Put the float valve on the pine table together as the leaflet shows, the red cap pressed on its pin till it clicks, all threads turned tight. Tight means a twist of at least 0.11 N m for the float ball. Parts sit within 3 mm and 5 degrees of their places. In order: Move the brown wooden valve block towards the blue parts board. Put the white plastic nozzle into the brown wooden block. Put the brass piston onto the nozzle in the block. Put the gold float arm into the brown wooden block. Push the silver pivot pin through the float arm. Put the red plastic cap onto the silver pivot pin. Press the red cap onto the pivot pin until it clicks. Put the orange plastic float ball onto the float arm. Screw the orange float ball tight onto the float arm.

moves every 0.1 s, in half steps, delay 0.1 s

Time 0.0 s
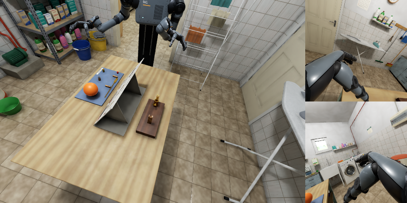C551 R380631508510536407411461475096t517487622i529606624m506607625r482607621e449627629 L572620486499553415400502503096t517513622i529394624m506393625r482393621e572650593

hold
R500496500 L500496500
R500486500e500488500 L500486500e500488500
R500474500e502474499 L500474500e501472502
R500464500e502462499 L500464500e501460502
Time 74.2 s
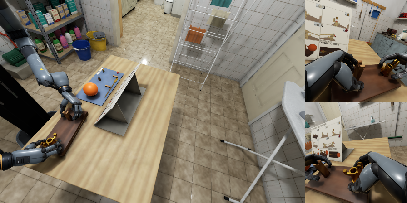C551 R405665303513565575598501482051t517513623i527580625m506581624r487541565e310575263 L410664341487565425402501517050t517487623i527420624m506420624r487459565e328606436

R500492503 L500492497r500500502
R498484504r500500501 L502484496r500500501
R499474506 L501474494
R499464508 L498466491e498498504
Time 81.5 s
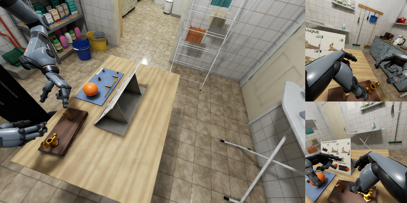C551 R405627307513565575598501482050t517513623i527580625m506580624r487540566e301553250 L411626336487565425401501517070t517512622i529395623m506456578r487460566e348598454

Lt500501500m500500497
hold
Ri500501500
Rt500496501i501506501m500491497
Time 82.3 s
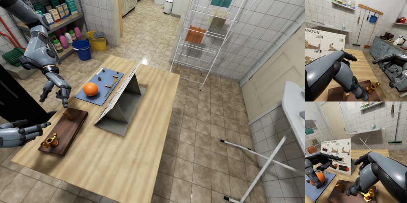C551 R405627307513565575598501482064t517494624i528600625m506549593r487540566e301553250 L411626336487565425401501517071t517513622i529395624m506456575r487460566e348598454

Rt500493498
Rm500499494
hold
hold
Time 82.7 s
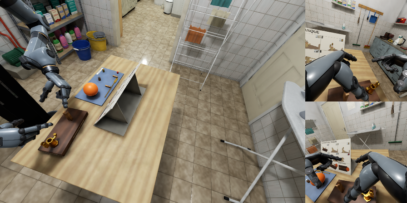C551 R405627307513565575598501482071t517487622i529605624m506544576r487540566e301553250 L411626336487565425401501517071t517513622i529395624m506456575r487460566e348598454

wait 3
R502500499
R507498496499502498500
R516498494495504497500
R527500488492504496500
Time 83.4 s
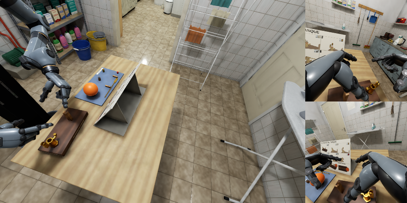C551 R406627307514565574598500481071t517487622i529605624m506544575r487540566e300555251 L411626336487565425401501517071t517513622i529395624m506456575r487460566e348598454

R536498481489506496500
R541496474489508496500e496540511
R542498466489510499500e490554516
R537500460488510502500e491556520
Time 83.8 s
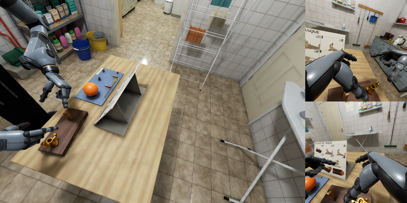C551 R414627302520570569597496477071t517487622i529605624m506544575r487540566e301562253 L411626336487565425401501517071t517513622i529395624m506456575r487460566e348598454

R528504449490510503500e488558523
R518508444495510507500e485562525
R504512442499508508500e482560528 L500500500
R489516442502504509500e480556529
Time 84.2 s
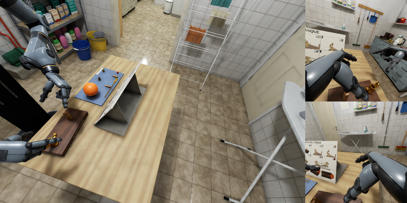C551 R419628291521574563595498470071t517487622i529605624m506544575r487540566e298574258 L411626336487565425401501517071t517513622i529395624m506456575r487460566e348598454

R477518444506500508500e479554531
R467520450511498507500e479550531
R462520456512498505500e477542529
R458520462513496503500e479536528
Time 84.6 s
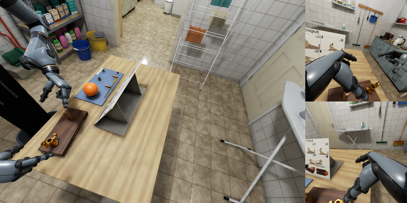C551 R413632279517571568595506470071t517487622i529605624m506544575r487540566e293585265 L411626336487565425401501517071t517513622i529395624m506456575r487460566e348598454

R460518471511496501500e482528522
R467514478510496500500e486522517
R475508485507498499500e492516512
R486504493506498501500e495508507
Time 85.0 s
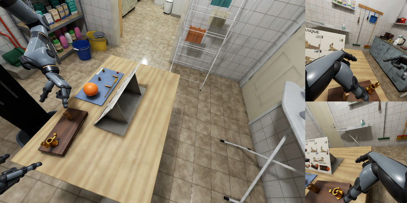C551 R405635273515565574596508474071t517487622i529605624m506544575r487540566e289590269 L411626336487565425401501517071t517513622i529395624m506456575r487460566e348598454

Re500502503
R500500500
hold
hold
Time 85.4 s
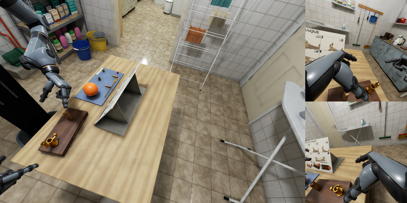C551 R404636273514564575596509474071t517487622i529605624m506544575r487540566e289591269 L411626336487565425401501517071t517513622i529395624m506456575r487460566e348598454

hold
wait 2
L502506512t500488502i499505502
L503510526503500500500t500484501i499511501
L503512542507498499500t500484497
